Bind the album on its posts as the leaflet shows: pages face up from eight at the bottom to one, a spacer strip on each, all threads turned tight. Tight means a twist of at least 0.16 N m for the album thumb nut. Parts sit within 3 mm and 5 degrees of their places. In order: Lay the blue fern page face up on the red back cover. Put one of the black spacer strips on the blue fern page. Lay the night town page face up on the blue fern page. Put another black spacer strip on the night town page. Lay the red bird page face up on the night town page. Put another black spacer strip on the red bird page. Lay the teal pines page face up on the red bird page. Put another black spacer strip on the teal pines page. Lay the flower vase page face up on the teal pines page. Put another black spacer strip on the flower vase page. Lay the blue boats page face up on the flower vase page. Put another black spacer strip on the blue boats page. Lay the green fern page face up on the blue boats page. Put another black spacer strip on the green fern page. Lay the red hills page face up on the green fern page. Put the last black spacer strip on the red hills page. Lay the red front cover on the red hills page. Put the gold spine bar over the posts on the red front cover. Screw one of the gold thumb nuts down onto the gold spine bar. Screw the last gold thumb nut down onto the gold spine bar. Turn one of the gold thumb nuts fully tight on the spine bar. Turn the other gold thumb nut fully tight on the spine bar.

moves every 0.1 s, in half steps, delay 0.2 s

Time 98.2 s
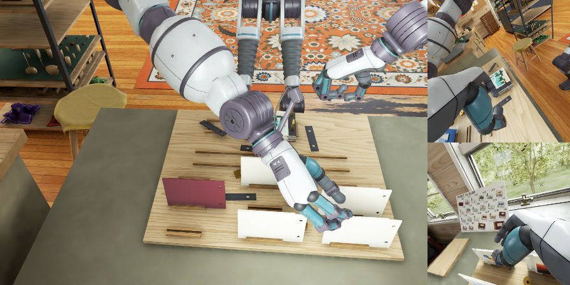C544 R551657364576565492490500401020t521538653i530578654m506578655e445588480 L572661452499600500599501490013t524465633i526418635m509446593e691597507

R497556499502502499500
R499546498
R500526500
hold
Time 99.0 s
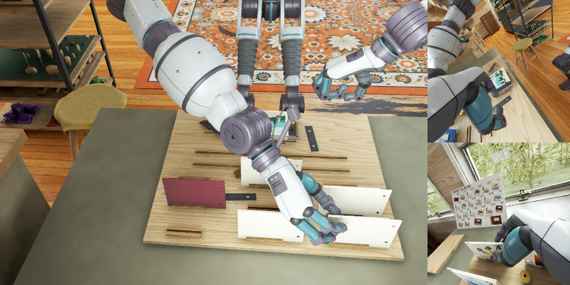C544 R551668364576564491488501401020t521538653i530578654m506578655e447595480 L572661452499600500599501490013t524465633i526418635m509446593e691597507

Rm500495500 L545490501
Ri500496500m500494500 L562486501
Rt500504500i500496500m500494500 L567484503
Ri500496500m500494500 L556486503501500497500
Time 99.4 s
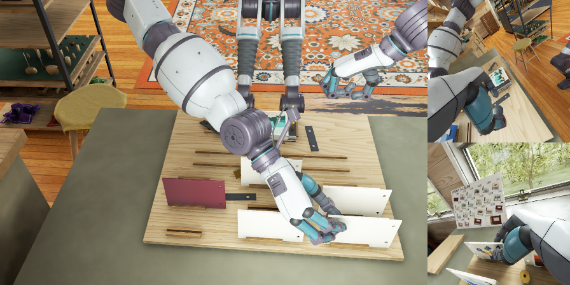C544 R551668364576564491488501401012t521542653i530574654m506574655e447595480 L578660452499600500599501490013t524465633i526418635m509446593e693597511

Rt500504500i500495500m500494500 L540490500e514488522
Rt500501500i500495500m500499499 L519496500
Rt500499500i500495500
Rt501503500i500499500m500497499 L500502500
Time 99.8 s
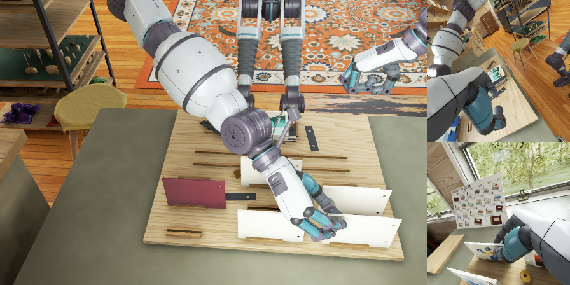C544 R551668364576564491488500401004t521544653i530569655m505568656e447595480 L589657452500600500599500490013t524465633i526418635m509446593e699596519

R500498500t501509498i500497498m501495499
R500482500t501514496i499494497m501494498
R500460500t501515495i499493497m501493497
R499432498506500500500i499492497e487476505
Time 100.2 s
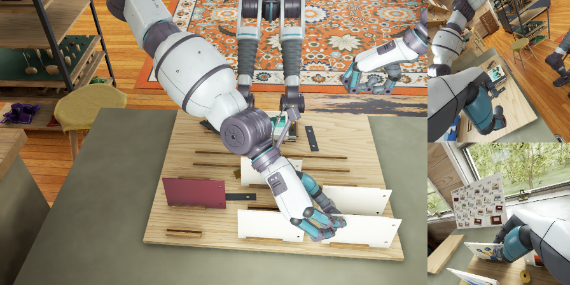C544 R551667364576565491488501401002t522545654i530567654m506567655e447594480 L589657452500600500599500490013t524465633i526418635m509446593e699595519

R500414500516500498500i500492497e487480505
R498402501531500497500
R494400506544500497500
R485420535550500497500
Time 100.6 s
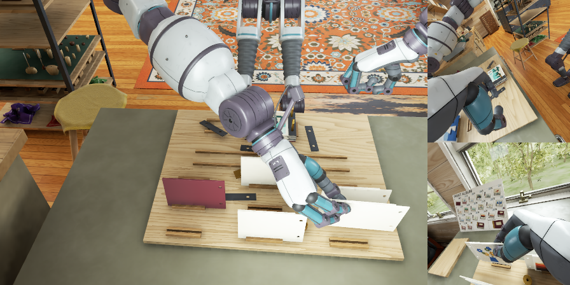C544 R551652364576564496488509401000t522546653i530567654m506566655e444590480 L589657453500600500599500490013t524465633i526418635m509446593e699595519

R472446563550500497500
R459474585545502496500
R453494598542502498500e438476533
R448504604542500498500e435486536
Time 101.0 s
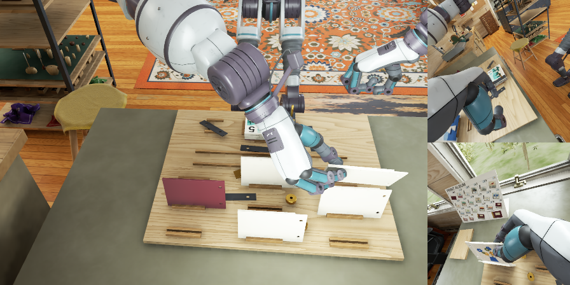C544 R547637374578560518487543411000t522546653i530567654m506566655e442583482 L589657452500600500599500490013t524465633i526418635m509446593e699595519

R450504603542498498500e437494538
R453510604542500498500e443494536
R452512602542500498500
R452518602544500497500
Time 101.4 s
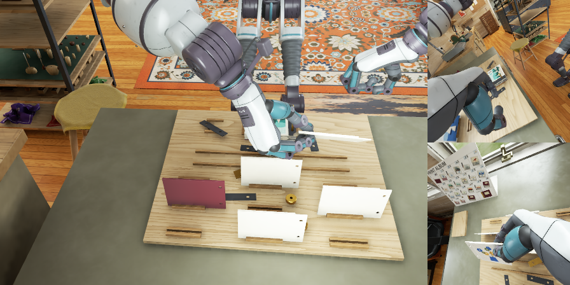C544 R536637397580550533488568427000t522546653i530567654m506566655e428580489 L589657453500600500599500490013t524465633i526418635m509446593e699596519

R452534602545500496500
R454550595545498496500e460528530
R456564590544498499500e465530527
R460576585544500499500e472538523
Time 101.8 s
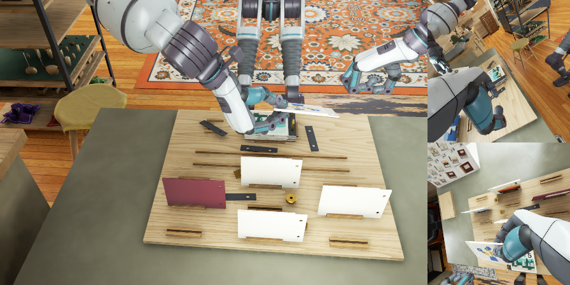C544 R527640420582535545489587452000t522546653i530567654m506566655e416581498 L589657453500600500599500490013t524465633i526418635m509446593e699595519

R463584579544500497500e476546521
R465588574542500498500
R469584567538500499500
R477568553529500498500
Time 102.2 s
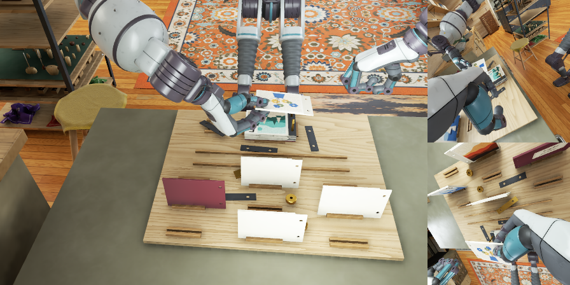C544 R519655438583517553491598482000t522546653i530567654m506566655e409589503 L589657453500600500599500490013t524465633i526418635m509446593e699595519

R482548538521500499500
R490524520
hold
R500502500
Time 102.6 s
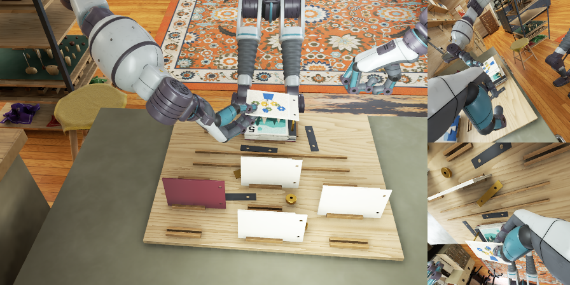C544 R514667449583506555493600501000t522546653i530567654m506566655e406598506 L589657452500600500599500490013t524465633i526418635m509446593e699595519

hold
Rt499513495m500493497
hold
hold
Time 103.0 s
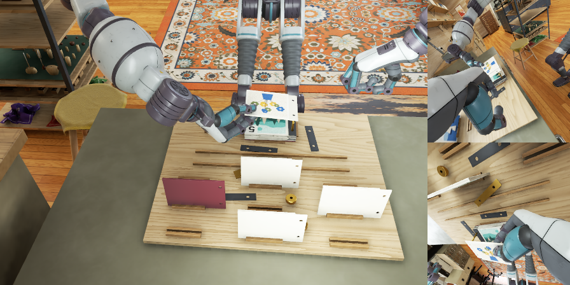C544 R514667449583506556492600501000t522546653i530567654m506566655e406599507 L589657452500600500599500490013t524465633i526418635m509446593e699595519

R500504500497500497500
R500510500491500493500
R500512500e497508503
R500512500
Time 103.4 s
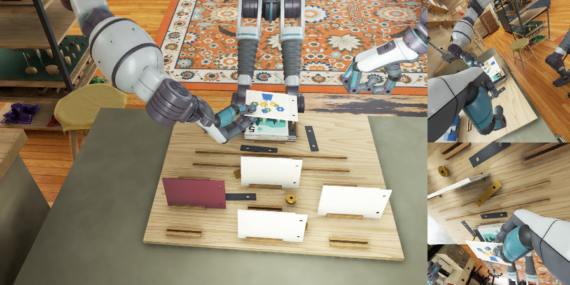C544 R514668449583506555494600499000t522546653i530567654m506565654e406599507 L589657452500600500599500490013t524465633i526418635m509446593e699595519

R500510500
R500512500
R500512500
R500512500
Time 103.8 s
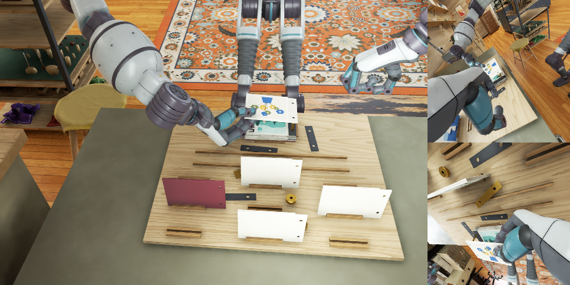C544 R514670449583505555495600497000t522546653i530567654m506565654e405600507 L589657452500600500599500490013t524465633i526418635m509446593e699595519

R500512500
R500512500
hold
hold
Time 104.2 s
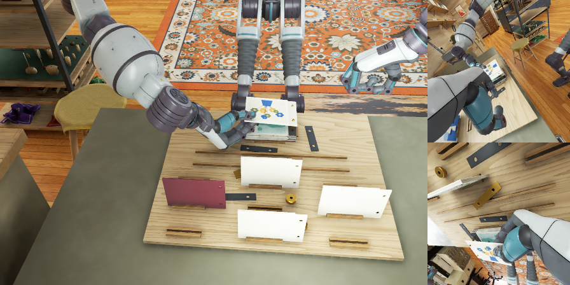C544 R514673449583506555495600497000t522546653i530567654m506565654e406602507 L589657452500600500599500490013t524465633i526418635m509446593e699595519

hold
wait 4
R500500500500500506500
R502498499500500513500t499514496i500493498
R504496501501500515500
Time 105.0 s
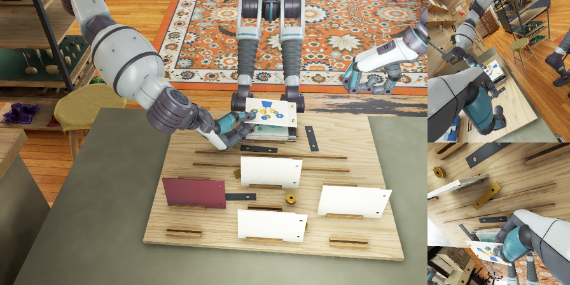C544 R514674449583506555495600497000t522546653i530567654m506565654e406602507 L589657452500600500599500490013t524465633i526418635m509446593e699595519

R504498501500500517500e512470485
R504498501500498517500
R504496499500498517500
R504498501501500515500
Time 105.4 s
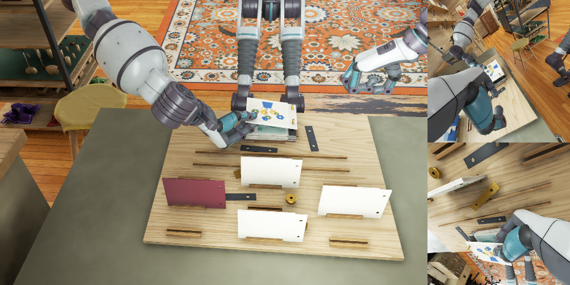C544 R514674449582514555485599497000t521546653i530567654m506566655e407598505 L589657453500600500599500490013t524465633i526418635m509446593e699595519

R504498501500500513500
R504500501501500508500
Rm501492496
hold
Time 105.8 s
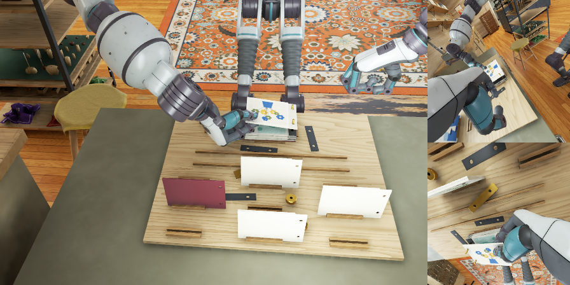C544 R514673449580522556475597498000t521546653i530567654m506566655e409593503 L589657453500600500599500490013t524465633i526418635m509446593e699595519

hold
R504500501493498505500t500507498i500497499m500496498 Lt500504500i500496500
R505500502488498507500t499500500i499500500m499500500 Lt500507501i499493500
R505500502486496507500t500499500i500501500 Lt500510501i499490500
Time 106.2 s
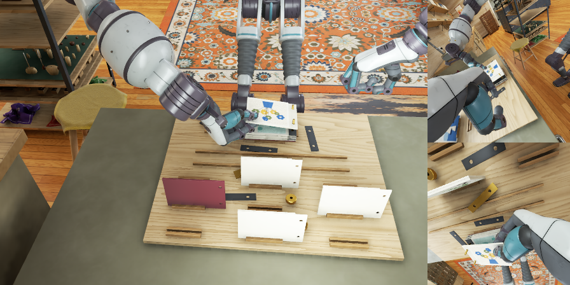C544 R515673449580524556473596498000t521546653i530566654m506566655e410592502 L589657453500600500599500490013t524465633i526418635m509446593e699595519

R505500502484496508500m500500499e500476500 Lt499511506i498490505
R505498502482496509500t501499500i500501500m501501500 Lt497511510i498493508
R503500503482498509500i500502500 Lt496510514i497490514
R501500504483498511500t501496500i500505500m500505500 Lt498507513i498495513
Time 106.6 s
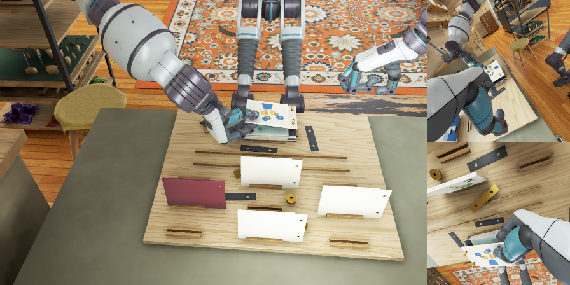C544 R515674449577533555468594487004t520544653i530568655m505568655e409589503 L589657453500600500599500490028t524475635i525408637m509446593e699595519

R501500504482498515500t501493499i500507500m500510499 Lt502504508
R500502500482498519500t500495500i500506500m500508499 Li500497504
R500504500483500523500t500499500 L496500499501502502500t502500501
R499506498484500525500e522452486 L470502500503506501500t501501501
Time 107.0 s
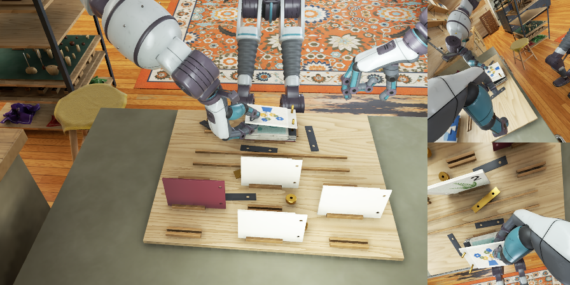C544 R515674449572547551461588474012t521540653i530572654m506573655e409583504 L589657453500600500599500490044t522487651i522399653m509446593e699595519

R496506495483500523500 L441504502504512501500t500502501
R485508488486500520500t500501500 L411506502507520502500t498502500
R475506484490500514500m499500500 L393508503508524504500e432512412
R471482479495500508500 L382508504508524504500e422510409
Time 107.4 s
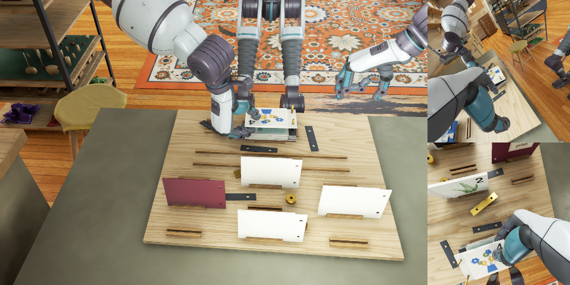C544 R515676448563565544447576463017t521539653i530576654m506578654e412574502 L583657453499600502599501485047t524488653i522395655m509446593e695596514

R472456480497498503500m500499500 L382508504507524502500t499500500e412512409
R470436475491496499500 L383508506508526504500e405518413
R463434469482494496500 L384508508508526504500e400520419
R456448456469488490500 L383508506508524504500e397524427
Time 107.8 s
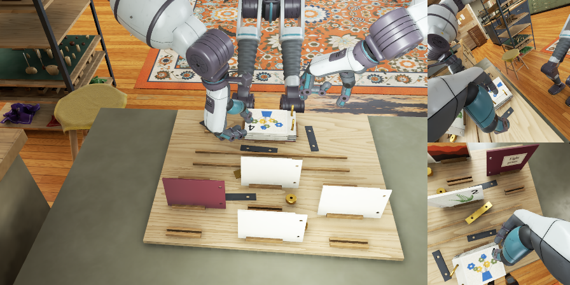C544 R509672444558571541442571459017t521540653i530576654m505577654e412570503 L559659454498600508595504468048t522489653i522395655m509446593e679599494

R449466448458482485500 L382512504508524504500e390522431
R444476444453480483500 L382518504508524504500e384524438
R443476442451480484500 L383522506508524504500e380526445
R445476441449482482500 L385526505508524504500e377530453
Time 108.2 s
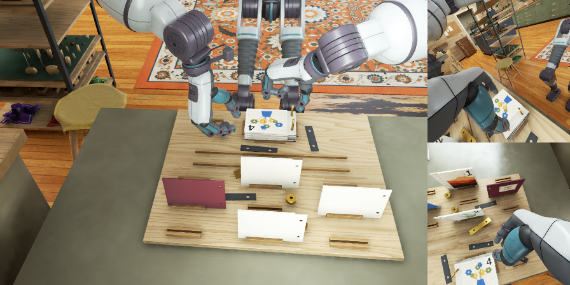C544 R500661435559575530451563440016t521540653i530576654m506576654e403568512 L533661455498599515587509451048t521489653i522395655m509446593e656604478

R444476439449482482500 L389530504505524502500e373532461
R442478440449482482500 L393534505505522502500e377530470
R444476439451480482500 L401532504505520502500e382528479
R445478443451482482500 L422526503505516502500e404522488
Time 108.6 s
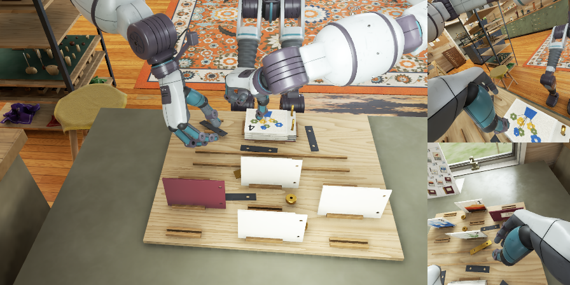C544 R488656421565575513468542415016t521540653i530576654m506576654e392575525 L509667457499598521576514436048t521489653i522395655m509446593e629610467

R449480446453484483500 L446518503503512503500
R458486456463488486500 L475510501
R471492466473492491500
R485496482485496495500 L502498499
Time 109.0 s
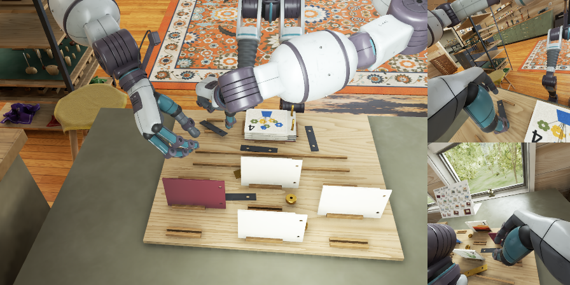C544 R477651409573569498485512402016t521540653i530576654m506576654e386586533 L491672457501597526567519428048t521489653i522395655m509446593e608615464

hold
hold
hold
hold
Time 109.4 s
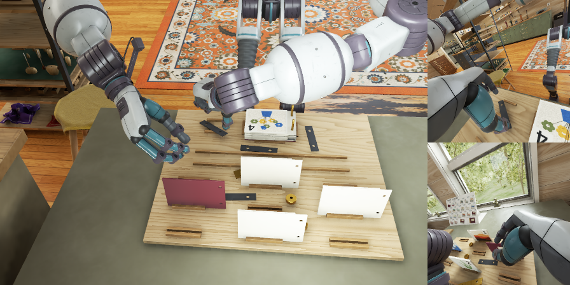C544 R473649404575565493490501401016t521540653i530576654m506576654e385593535 L490672457500597525566519428048t521489653i522395655m509446593e607615464

hold
L502514499500502500500
L502526499
L500528500
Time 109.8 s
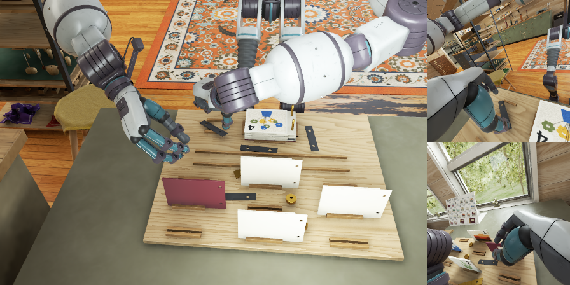C544 R473649404576565492489501401016t521540653i530576654m506576654e385593535 L490672457500597525566519428048t521489653i522395655m509446593e607615464

L498522501
L489512510
L480504522e489496498
L476498528
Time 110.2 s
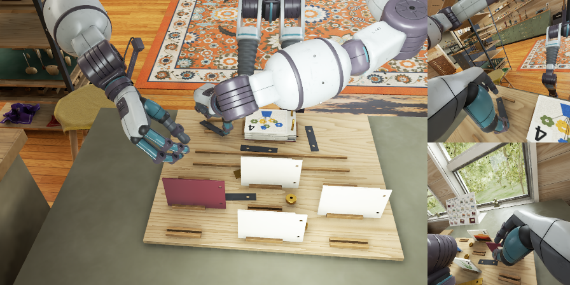C544 R473649404576565492489501401016t521540653i530576654m506576654e385593535 L490678457500597525566519427048t521489653i522395655m509446593e606619464

L475498530
L473502531
L474502529
L476500528
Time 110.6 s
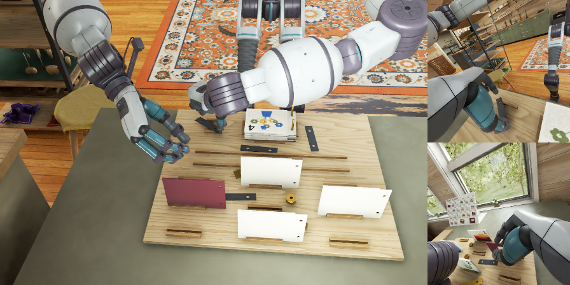C544 R473649404576565492489501401016t521540653i530576654m506576654e385593535 L486678463500597525566518427048t521489653i522395655m509446593e603618464

L477496525500500500500
L485484516e490488497
L495474504e499480496
L502470499
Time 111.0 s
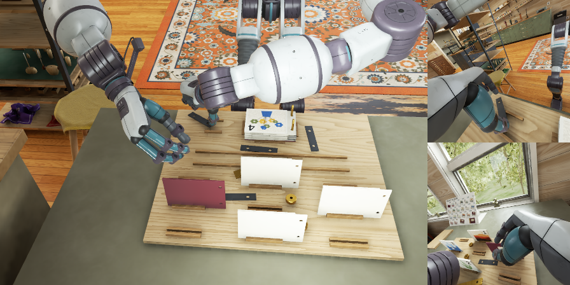C544 R473649404576565493489501401016t521540653i530576654m506576654e385593535 L480678469501597525566518427048t521489653i522395655m509446593e600619464

L502476499
L500486500
hold
hold
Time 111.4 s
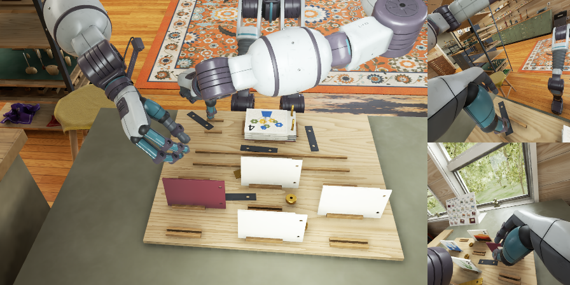C544 R473649404576565492489501401016t521540653i530576654m506576654e385593535 L480672469501597525566518427048t521489653i522395655m509446593e600616463

hold
hold
L500500500499488498500t501498497i500504495
L500502500497476497500t501493490i501507489
L500502500494466496500t502490483i502508484e544482499
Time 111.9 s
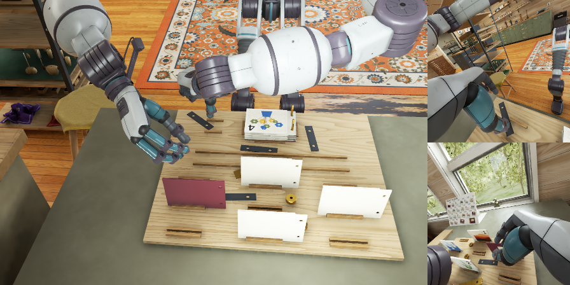C544 R473649404576565492489501401016t521540653i530576654m506576654e385593535 L480672469501597525566518427048t521489653i522395655m509446593e600616463

L499502503494458496500t502491484i503508486
L499500503494454496500t501492490i502509492
L499502503494454496500t500492496i501509497e544462499
L499500503495454498500t500490499
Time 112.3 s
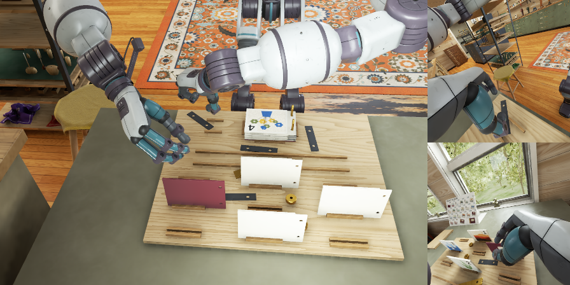C544 R473649404576565493489501401016t521540653i530576654m506576654e385593535 L479672469499598522582513444031t524478637i524407638m509446593e608613463

L499502503494452496500t500493500i500505500
L499504503494452496500i500504500e522430496
L498502501492452496500t500501500
L499502503492454496500t501500500i500501500
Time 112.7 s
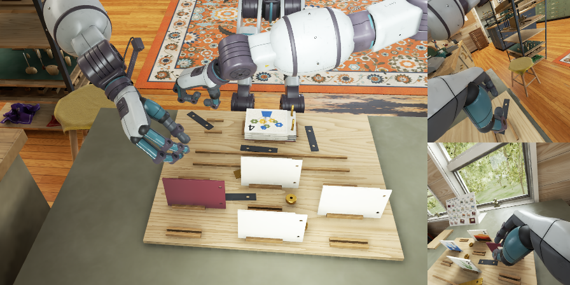C544 R473649404576565492489501401016t521540653i530576654m506576654e385593535 L479673470496598517597508475016t524467633i525416635m509446593e616604463

L498500505494456496500t500502500i500501500e496452499
L498502505494456494500t500501500i500500501e504500501
L497504503494454494500t500499500i500499500
L496504501494452496500t500498500i500500499
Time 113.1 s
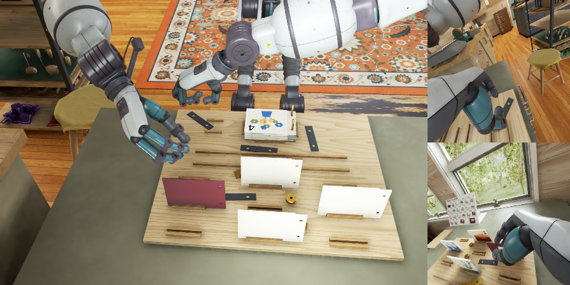C544 R473649404576565492489501401016t521540653i530576654m506576654e385593535 L478673470495599512600504509014t524467634i526418635m509446593e616589462

L496502501492452495500
L496502501492454495500e473520497
L496504501492454495500i500500501
L496516501494456494500
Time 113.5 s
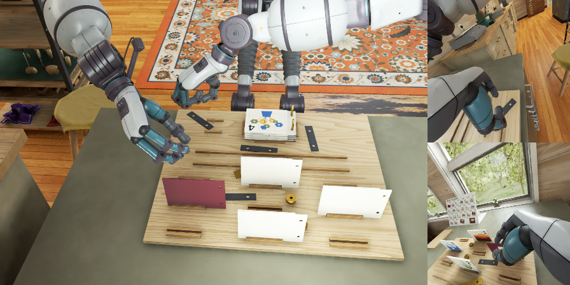C544 R473649404576565493489501401016t521540653i530576654m506576654e385593535 L478674470496600506590501543013t524466634i526418635m509446593e615594462

L497530503496462495500
L498540501496476495500
L500542500497490497500e481524500
L500528500
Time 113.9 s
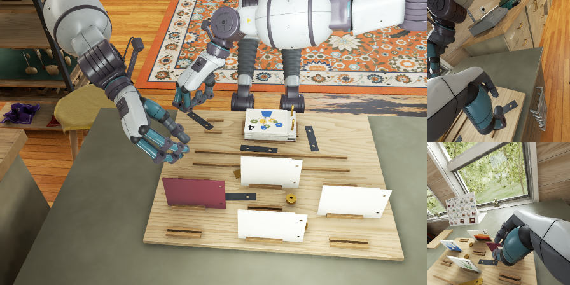C544 R473649404576565492489501401016t521540653i530576654m506576654e385593535 L477677471498600502573500569013t524465633i526418636m509446593e609600461

hold
hold
hold
hold
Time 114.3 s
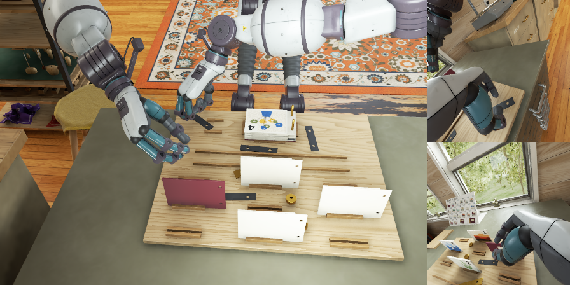C544 R473649404576565492489501401016t521540653i530576654m506576654e385593535 L477683471499600500570500572013t524465633i526418636m509446593e606603462

L502514499
L502528499
L501530497
L499522498
L500512500
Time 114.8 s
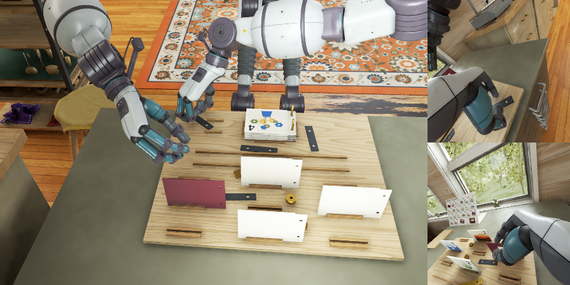C544 R473649404576565492489501401016t521540653i530576654m506576654e385593535 L477686471500600500570500572013t524465633i526418636m509446593e606605462

hold
hold
L500504500
hold
